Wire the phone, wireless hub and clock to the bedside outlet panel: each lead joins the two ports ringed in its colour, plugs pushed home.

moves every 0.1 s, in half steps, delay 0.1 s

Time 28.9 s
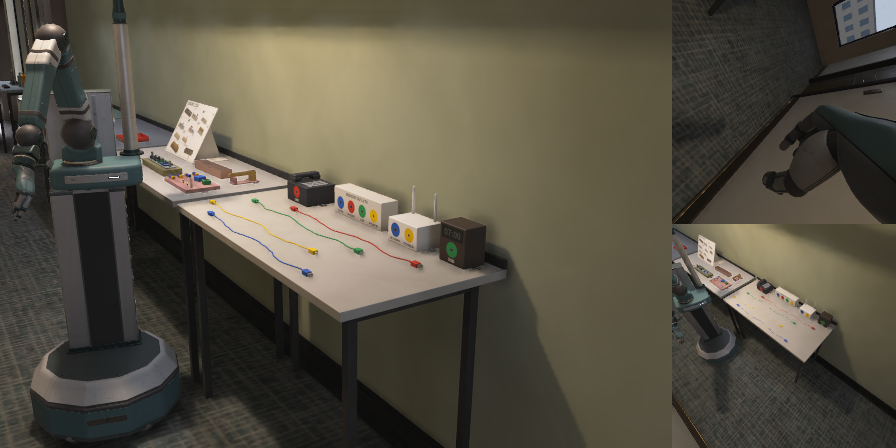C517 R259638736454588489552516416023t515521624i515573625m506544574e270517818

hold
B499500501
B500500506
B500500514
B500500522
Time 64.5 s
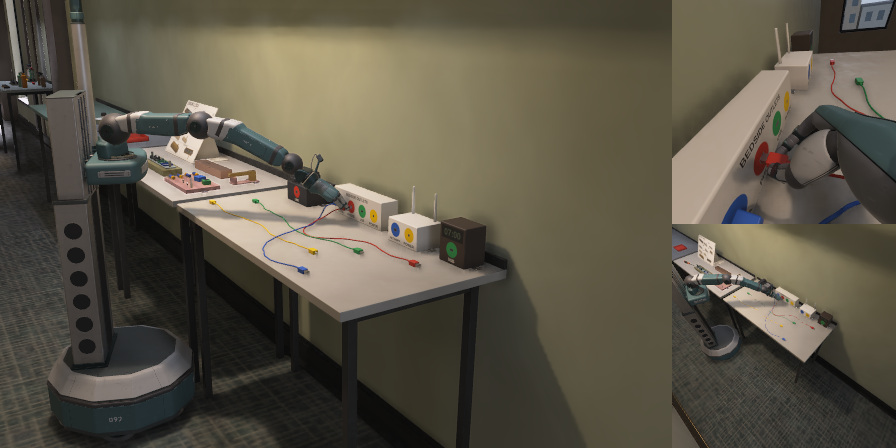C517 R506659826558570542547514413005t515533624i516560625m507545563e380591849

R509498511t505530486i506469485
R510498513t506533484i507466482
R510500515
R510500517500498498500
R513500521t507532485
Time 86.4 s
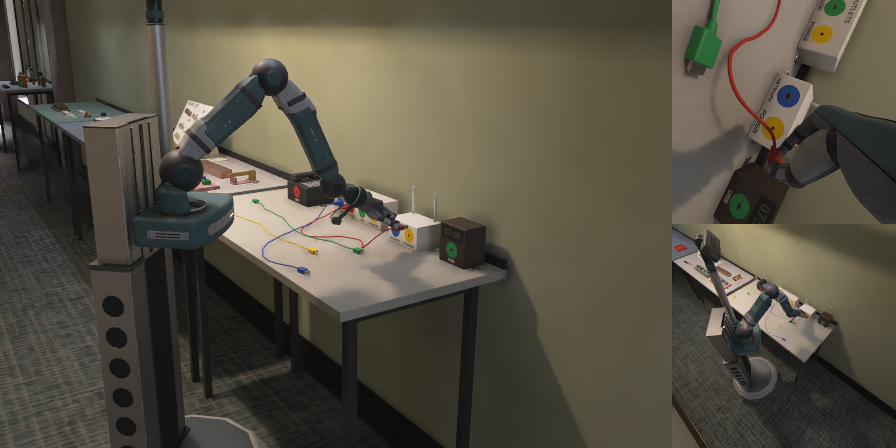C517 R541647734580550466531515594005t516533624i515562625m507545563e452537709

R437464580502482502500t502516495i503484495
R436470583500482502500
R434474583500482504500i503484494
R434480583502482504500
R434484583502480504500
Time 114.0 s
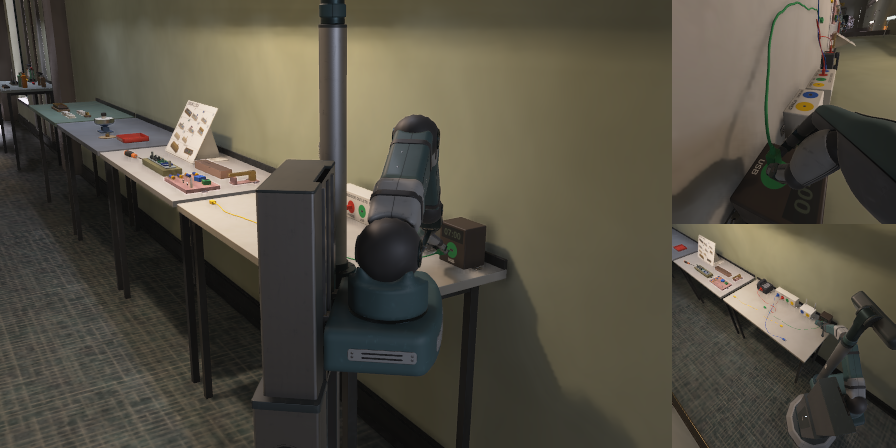C517 R571658705564570532450506586006t516532624i516560626m507545563e537561599

R502502504496498499500
R507502505492496497500
R507502505492496497500
R507500505494496497500
R507500505
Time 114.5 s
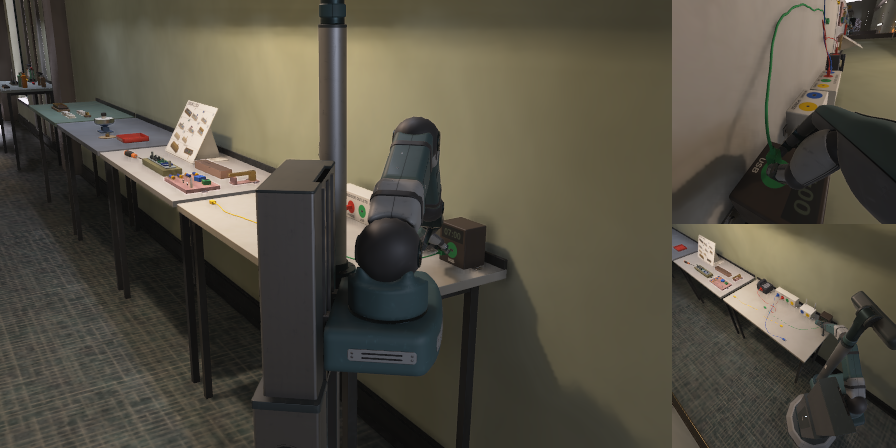C517 R572658706565570530449510585006t516532624i516560626m507545563e537562599

R509500505
R506500503
R504500501500500500500
R504500501
hold
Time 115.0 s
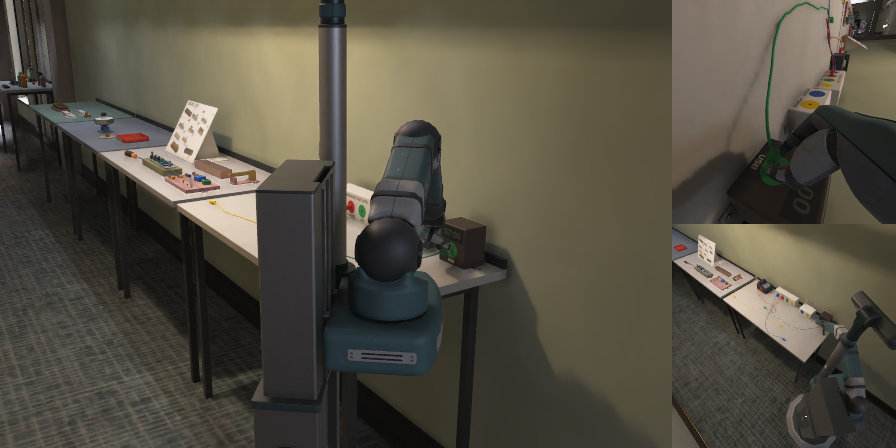C517 R574659707565570530448513585006t516532624i516560626m507545563e538564600

Rt500509498
Rt501511497i502489497
Rt501515496i502485495
Rt502524491i504476490m500500501
Rt503533485i506467483
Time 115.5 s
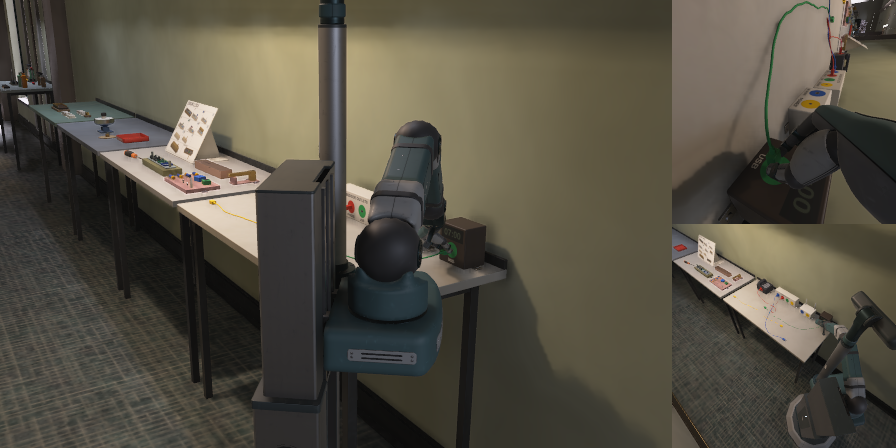C517 R574659707565570530448513585005t516532624i515560626m507545563e538564600

R504498501t504534484i507465482m500501500
R506500503500502500500t503530487i504468484m500500499
R511500505t504533484i506465481
R513500504
R515500504500502500500
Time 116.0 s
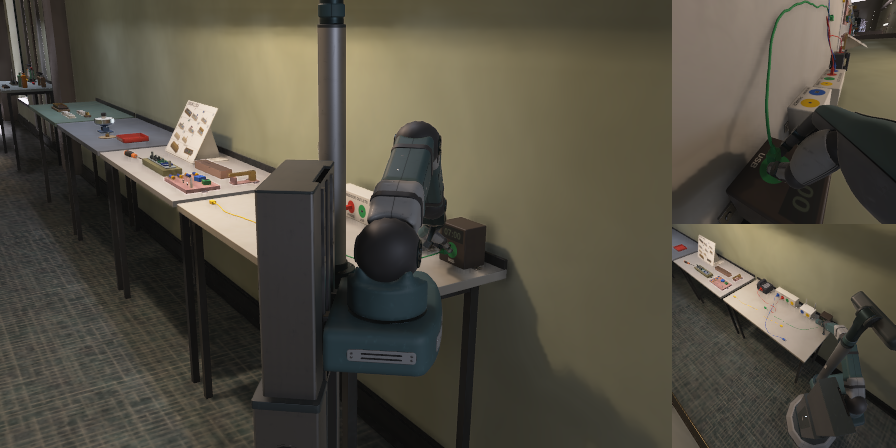C517 R575658707565570529449513585003t516534624i516560626m507545563e538565600

R519500506
R519500504
R521502503500502500500
Rt501531485
hold
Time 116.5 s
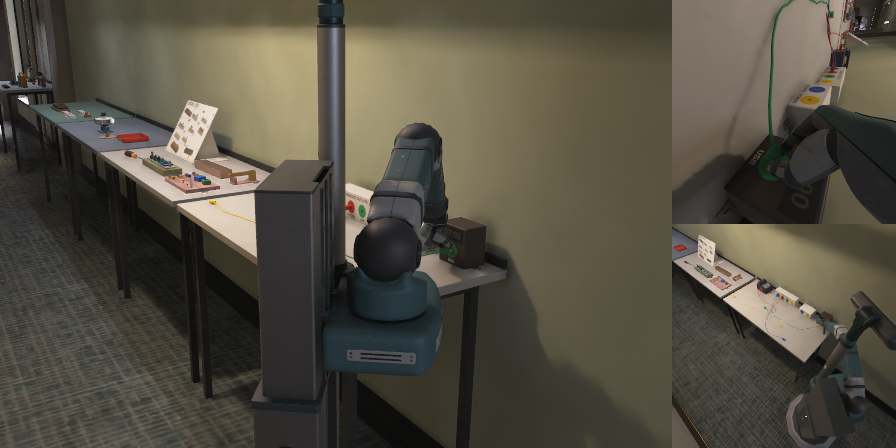C517 R576658708565570528449513585003t518534624i516560626m507545563e539565600

R516502500
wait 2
R518502500
R522504497502502500500
R524504495t502532485
R524504495500502500500
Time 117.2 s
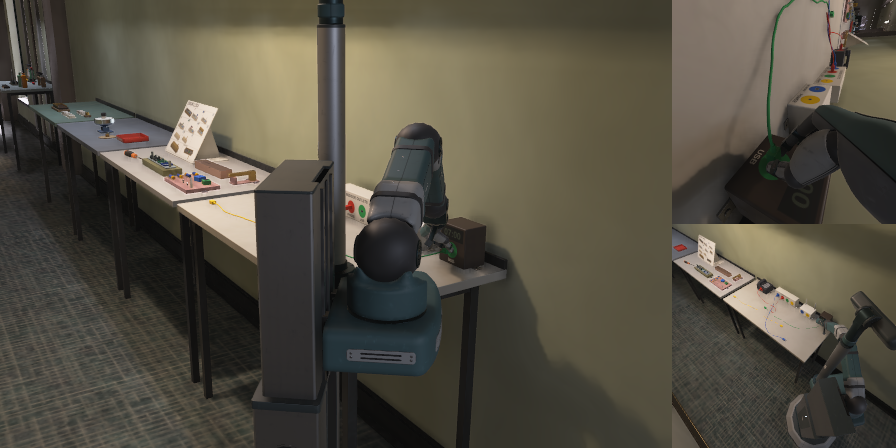C517 R576658708565570528449513585003t517535623i516561626m507545563e539565600

R524504497
hold
hold
R512502500t501517494i503480493
R504500501500500500500t500501500i500499500
R502500504t500498500i500502500
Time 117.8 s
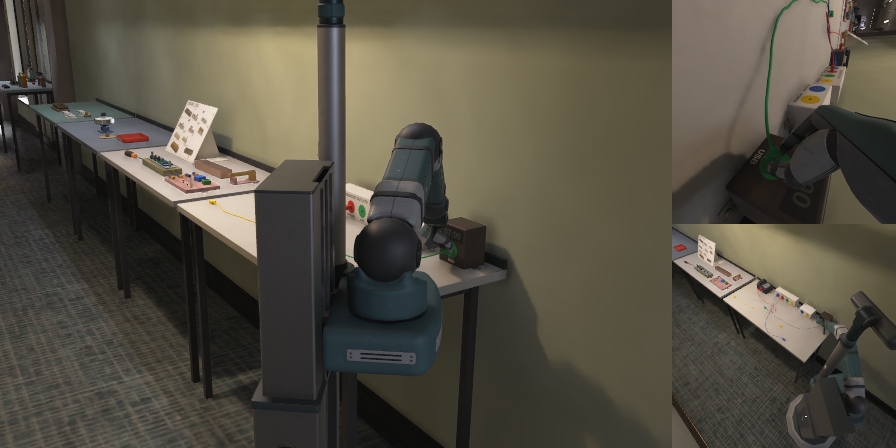C517 R576658708565570528449512585004t517534624i516561626m507545563e539565600

Rt500497500i499504500
Rt499492499i499508499m500500502
R502502500500500500500t498491500i499508499m500497504
Rt498494500m500499507
R498500500t498498501m500500506
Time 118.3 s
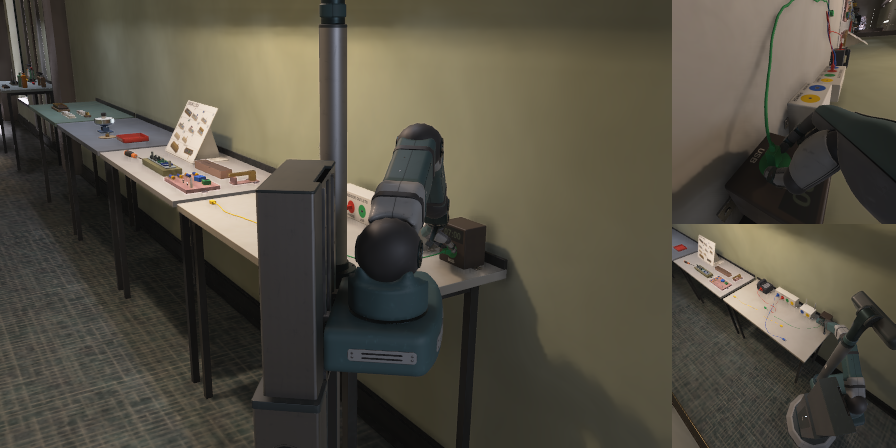C517 R577658708565570528449513585016t517525624i515569625m507543566e539566600

Ri500499500m500500506
Rm499500505
R497486494t500496500i500502500m499500502
R486462488500498498500m500501502
R478446483500500504500
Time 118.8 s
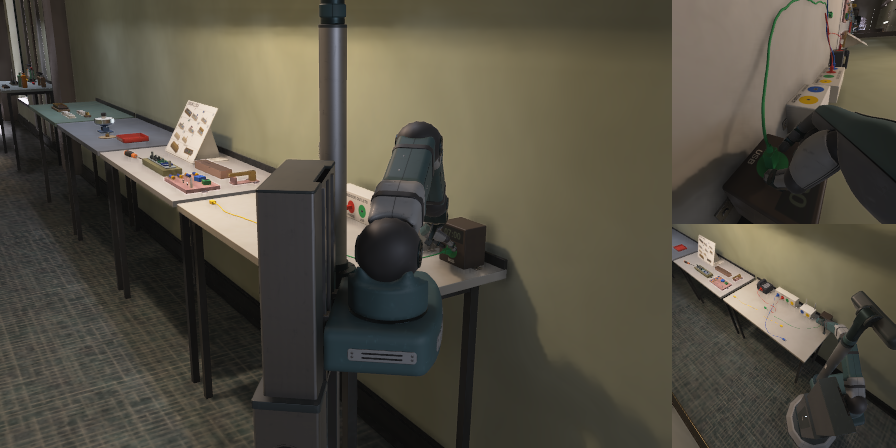C517 R576656708565570529449513585019t515523624i515571625m506543573e539565600

R475444479501508512500
R483454478502514518500
R494470481503520524500
R502480484503526528500
R506484485503526528500
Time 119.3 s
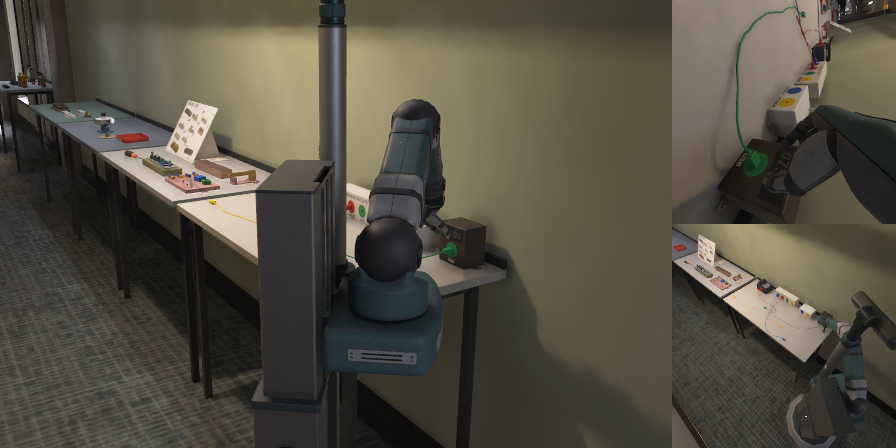C517 R571645702557579523458503591023t515520624i515573625m507544574e536552594

R506486483503526526500
R504488483503526526500
R506488485505526526500
R508490485505528526500
R510490485503528526500
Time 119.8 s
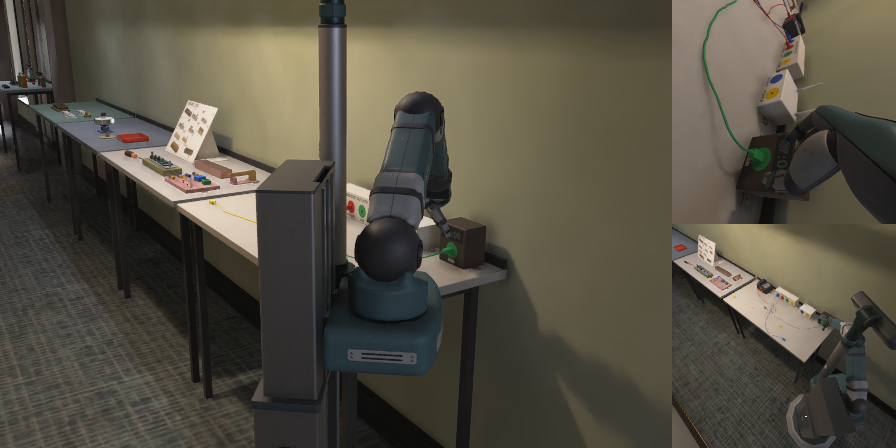C517 R572642698540590515483492598023t515520624i515573625m507544574e537548591

R510490487503528526500
R508492487505528526500
R510494487505528524500
R512494486505528524500
R512494486505528524500
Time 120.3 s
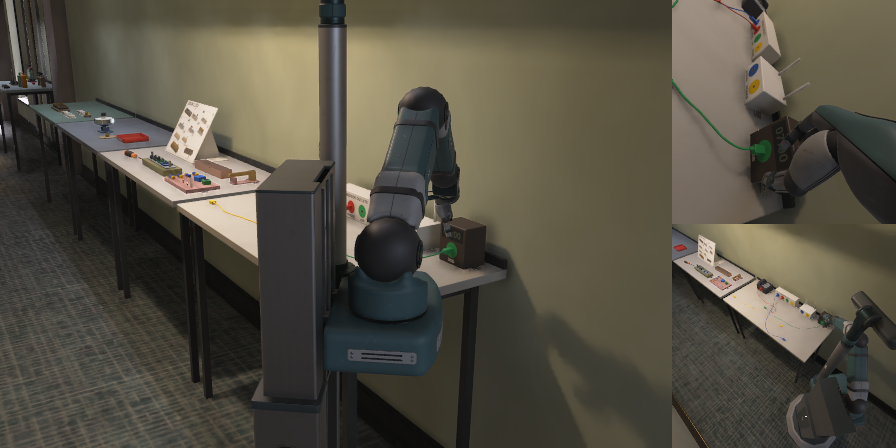C517 R574640694520597510512487598023t515520624i515573625m507544574e539546589

R512494486505528524500
R512496486505528524500
R514498486505528524500
R514498486505528524500
R514496486505528524500
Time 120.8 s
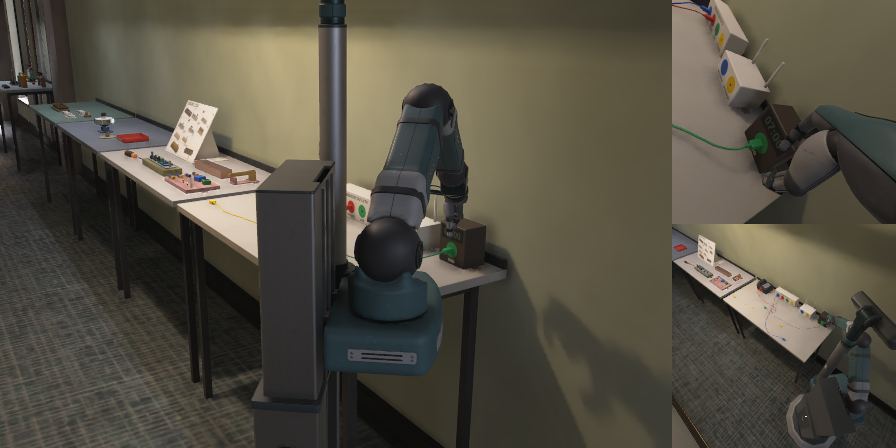C517 R576639690500599513541488590023t515520624i515573625m507544574e541544586

R514496486505528524500
R514498486507530523500
R516500486507530521500
R516500486505528522500
R514500486505528522500
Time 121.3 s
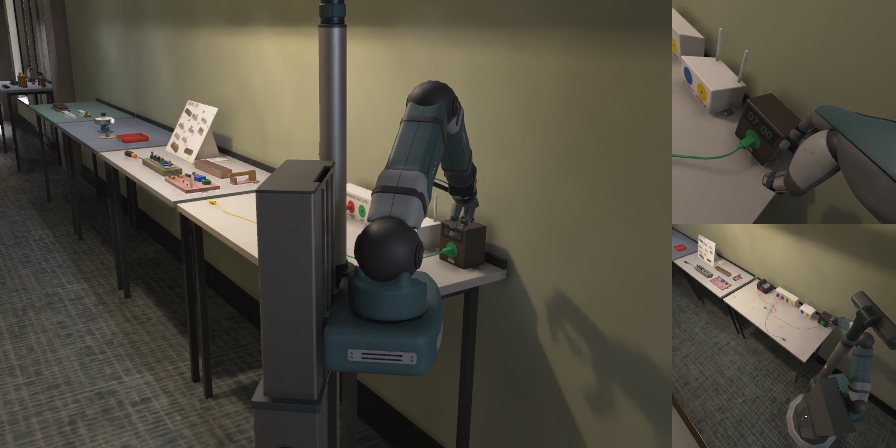C517 R580638687483596521566496575023t515520624i515573625m507544574e542542584

R514500486507530521500
R514500486507530521500
R514500486507530521500
R514500486507530521500
R515500488506528519500
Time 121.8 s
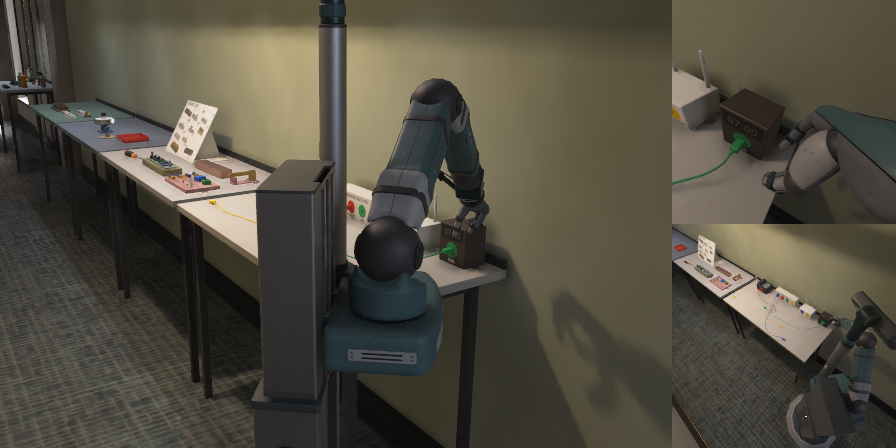C517 R583638684471590533584508553023t515520624i515573625m507544574e544541582

R513500488504526518500
R509502491504518514500
hold
hold
R502500500
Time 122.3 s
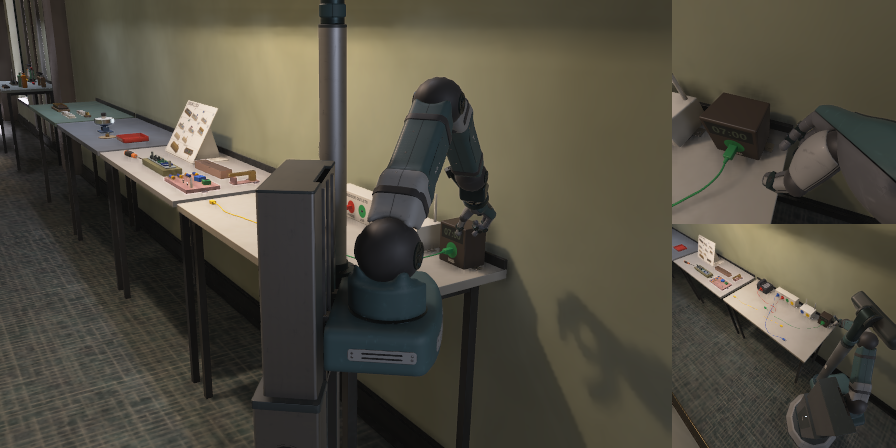C517 R585638682467585541591516539023t515520624i515573625m507544574e545541581

R502500500500500500500
B498500500
B490500500
B479500500
B469500501
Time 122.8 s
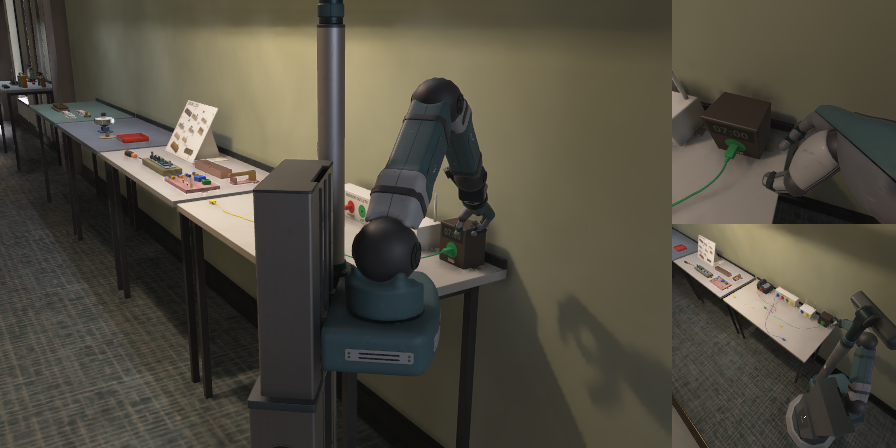C517 R583639682467585541591517539023t515520624i515573625m507544574e544541582

B460500502
B451500502
B444500501
B439500501
B436500501
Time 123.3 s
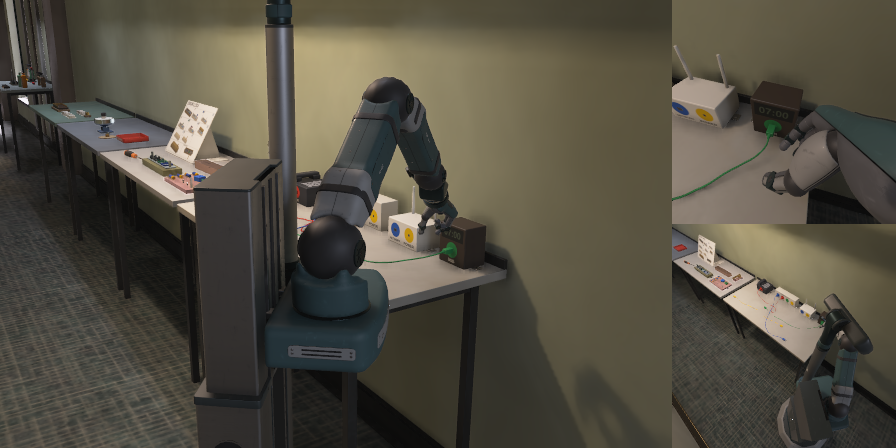C517 R557639687467585541591517539023t515520624i515573625m507544574e520541585

B434500501
B434500501
B435500501
B439500500
B445500500
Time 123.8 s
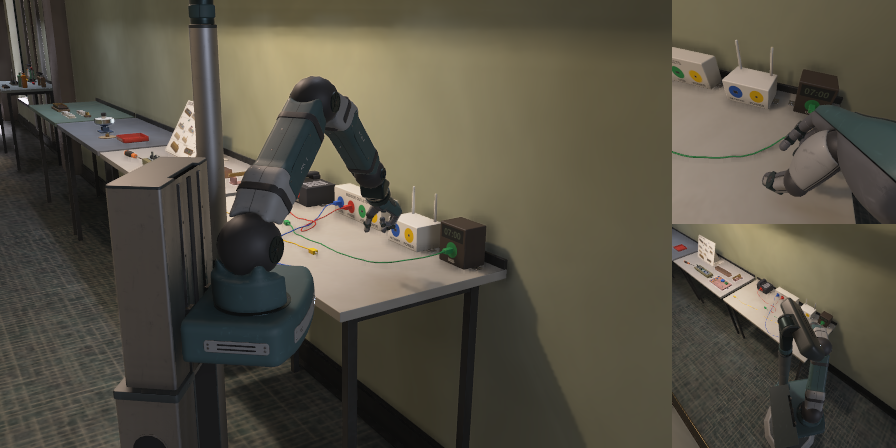C517 R521638692467585541590516539023t515520624i515573625m507544574e485541591

B452500500
B460500500
B469500500
B480500501
B490500501
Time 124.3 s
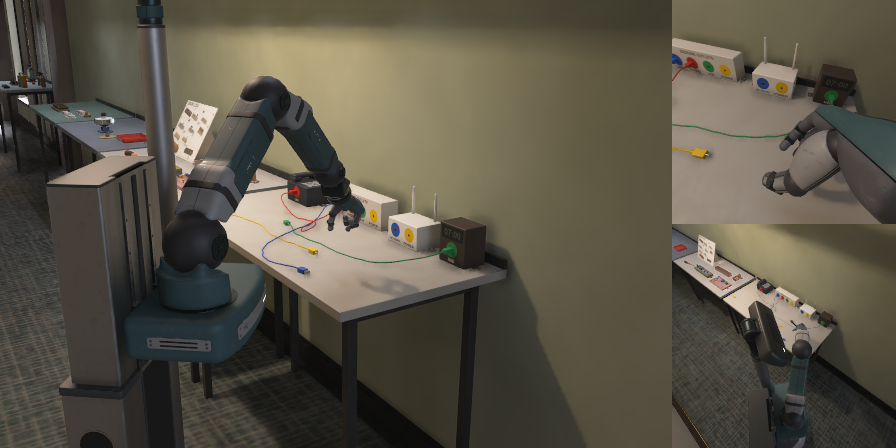C517 R498638695467585541590516539023t515520624i515573625m507544574e460541594

B501500505
B512500515
B523500529
R500500500 B532501542
R498500500 B540502555
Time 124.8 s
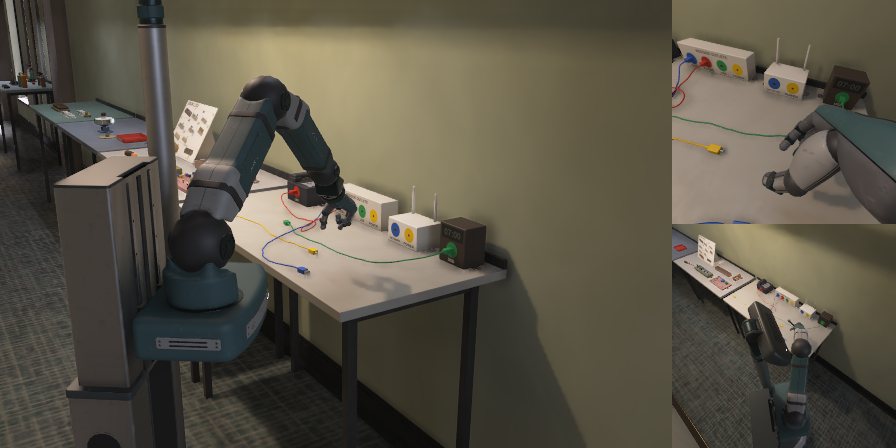C517 R493638700464585539588516545023t515520624i515573625m507544574e460541596

B546502563
R500500502 B550503568
B552503572
R498500500 B551503571
B548503566
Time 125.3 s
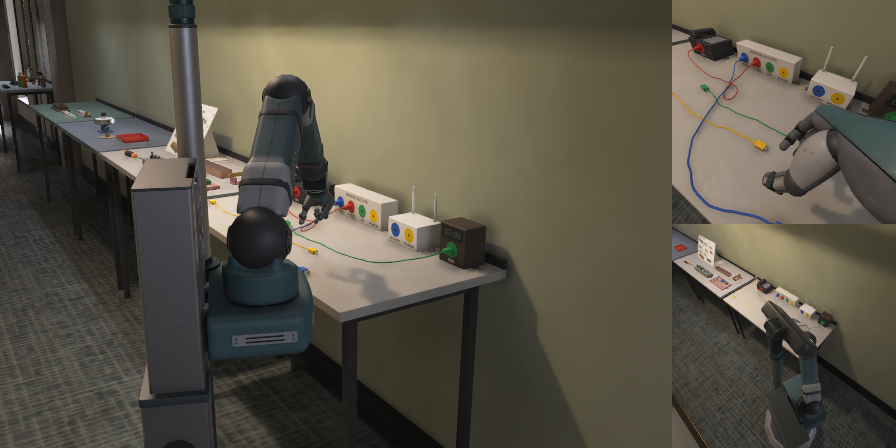C517 R476638714455585528573517566023t515520624i515573625m507544574e470541605

B544503561
B538502551
R500500500 B529501538
B519501525
R500498498 B508500513
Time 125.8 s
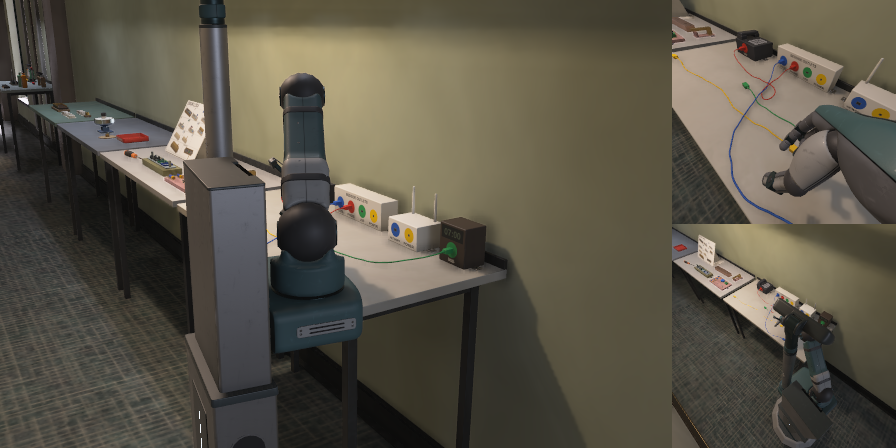C517 R462638722450585519559517579023t515520624i515573625m507544574e477541614

R502498498
hold
R500500500
hold
hold
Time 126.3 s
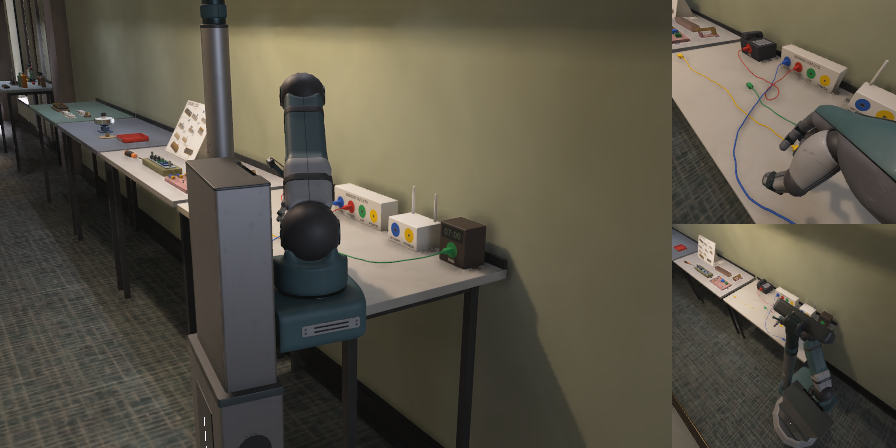C517 R461638722450585519558516580023t515520624i515573625m507544574e478541615

hold
R515514506502504502500
R530532512504510503500
R541546519505514505500
R547554524507516507500
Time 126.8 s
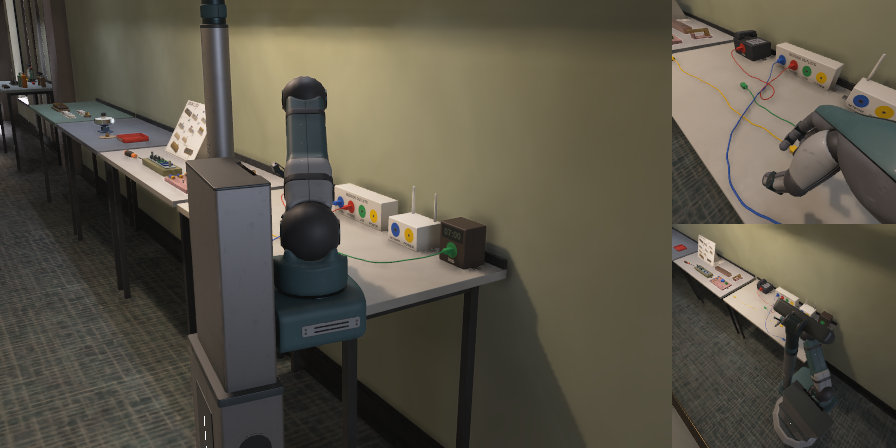C517 R465643724450583523561516577023t515520624i515573625m507544574e479543617

R549556524509516507500
R549554522507514507500
R543544519507514505500
R534534516507510505500
R521520507
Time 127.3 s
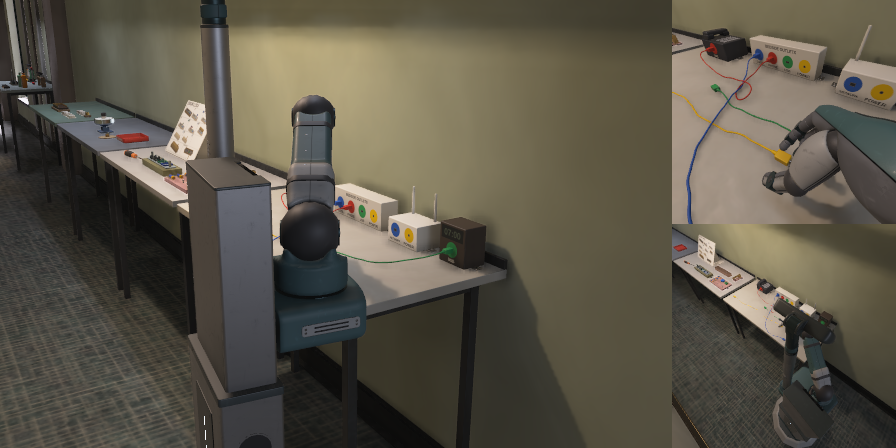C517 R476657731449579534570516569023t515520624i515573625m507544574e483553624

hold
R502498500500500500500
hold
R502502502t500505500i500496500
R506512513495496495500i500497500m500500499
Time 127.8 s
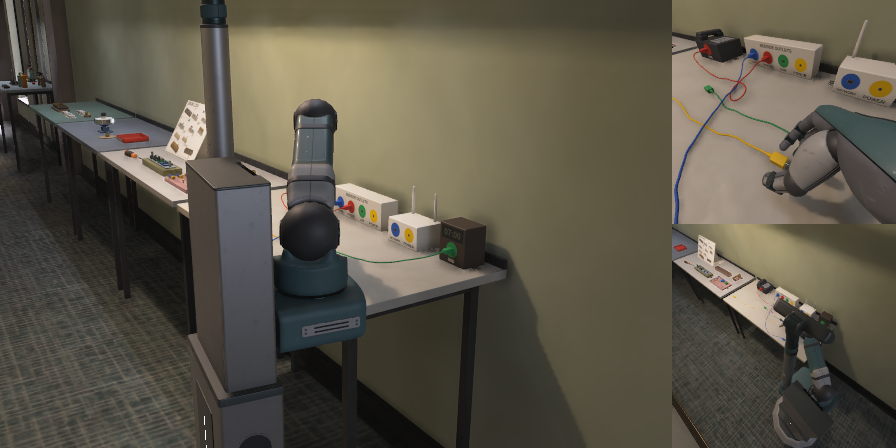C517 R478658732449578536571516568023t515520624i515573625m507544574e484556626

R511524525491492491500t500504500i500497500m499500500
R511532523493492493500t500503500i500498500
R508534513495496495500t500505499i500495499m500500497
R505528505t500502500i500499500m501500500
R502522502t500499500m500500501
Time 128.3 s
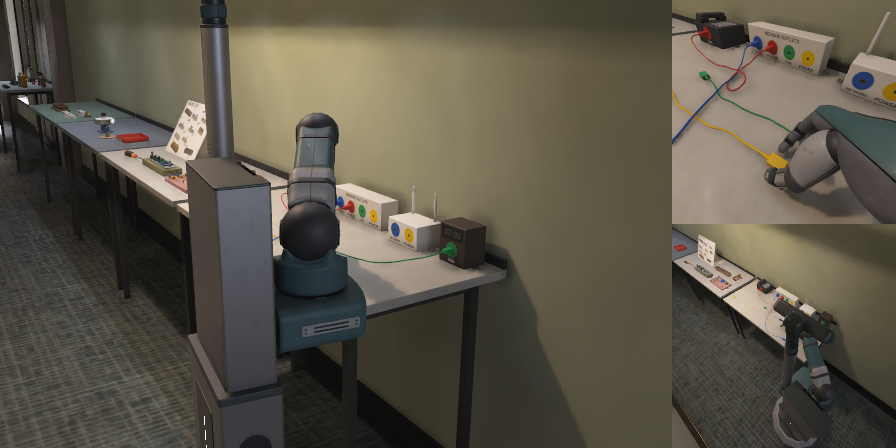C517 R480666736451583529569516571013t515527624i515568625m506544572e485564630

R502512500500500500500
hold
hold
R500502500t500505500i499497500
Rt500505500
hold
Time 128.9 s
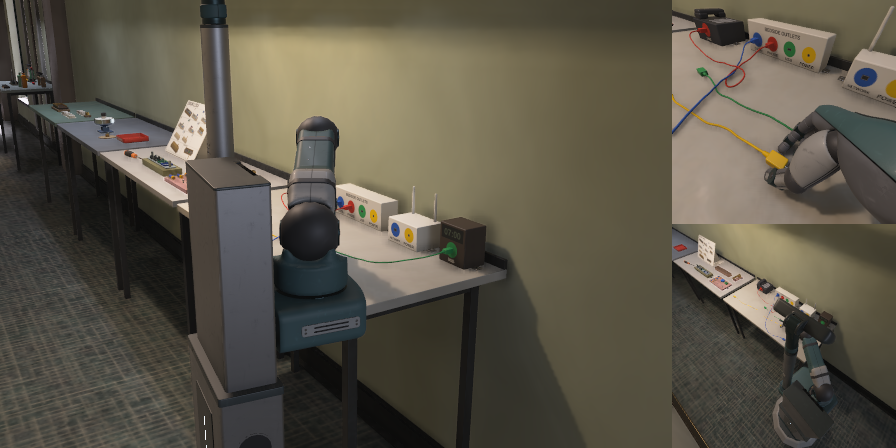C517 R480668736452583529569516571014t515526624i516568625m506544574e485566630

Rt500504500i500496500
Rt500504500
Ri500496500
Rt500500499i499500500
Rt500504499i500496499m500500499
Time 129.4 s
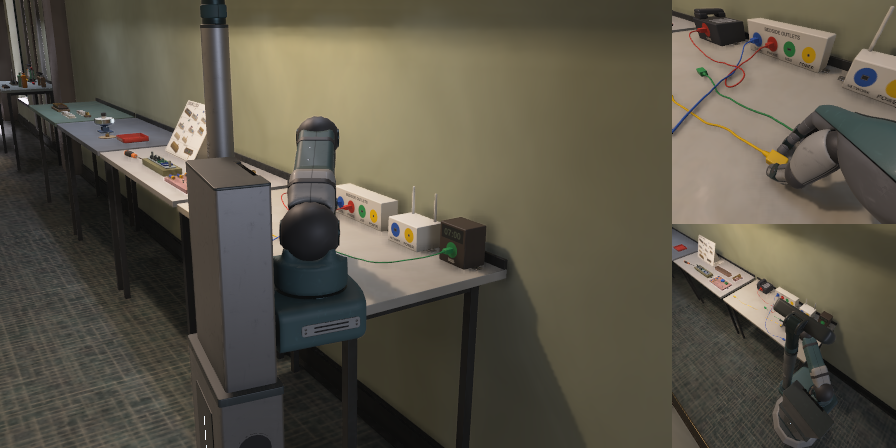C517 R481668736452583529569516571007t515532625i515564625m506544574e485566630

R500502502495494495500m500500497
R500500504488484487500t500505499i501496499
R501498508486476482500m500500497
R503498510485474480500m500500497
R503498510486472482500t500504499i500498500m500500497
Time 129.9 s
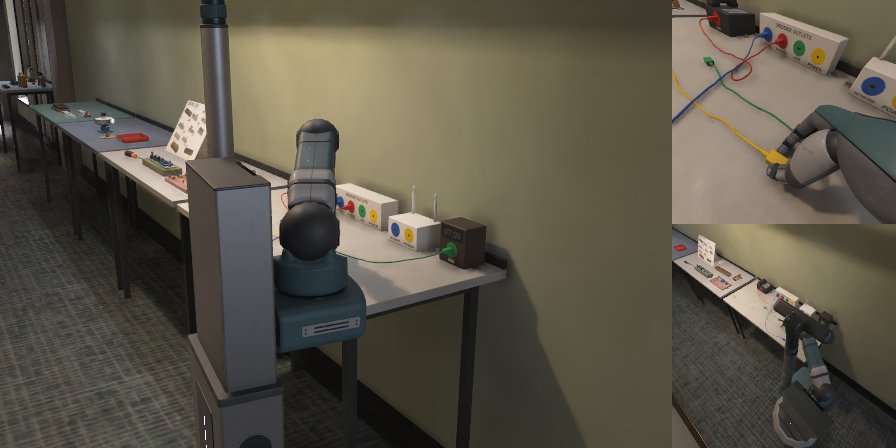C517 R481668737456588518562515577006t515532624i516562625m506544571e485568631

R503498510488472481500m500500497
R501500510490470481500
R501500510490470481500
R501500510492470483500
R501500512494470483500
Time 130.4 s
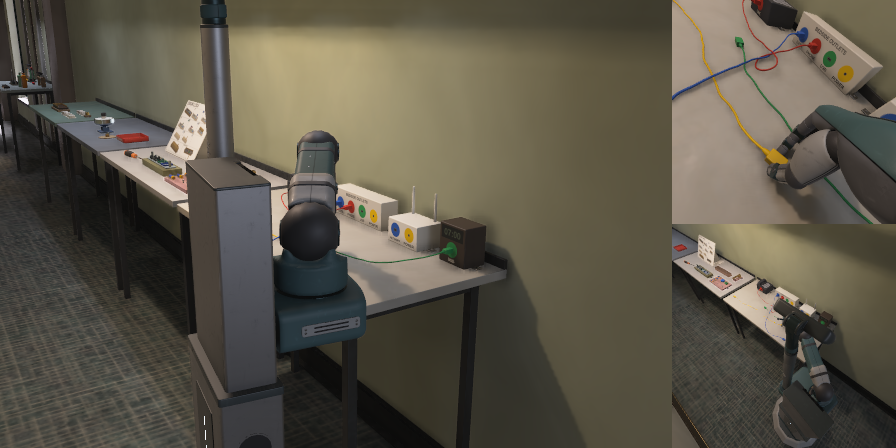C517 R482668739471596497541515590006t515532624i516563625m506544567e485575634

R501500510494468483500
R499502510494468483500
R499500510496468484500
R499500510498468484500
R499500506500468484500
